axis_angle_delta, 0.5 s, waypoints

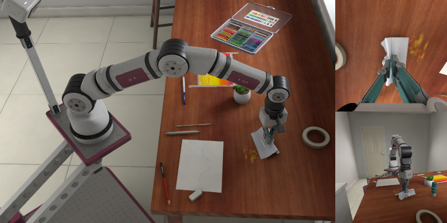R 785 -495 43, 0 0 -100, -88 48 0, 3. Camera -1 -1014 1162, 38 57 -73, 78 -62 -7

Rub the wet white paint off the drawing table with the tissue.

position: 0.9 1.4 -0.2; rotation: -0.92 0.25 -0.32 0.1; gripper: 0.5
